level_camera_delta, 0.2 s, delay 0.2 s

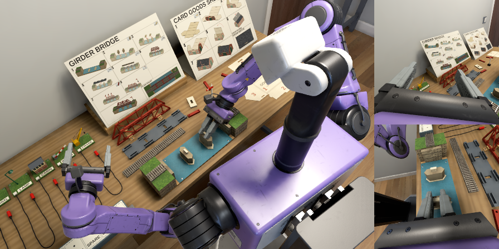R -14 880 596, -55 69 -47, -65 0 76, 19. L -350 681 422, -12 9 99, 93 36 8, 94. Base. Camera 964, -7 81 59, 100 9 0

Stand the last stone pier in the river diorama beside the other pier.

R501512501500500500490 L500500500 B500500500
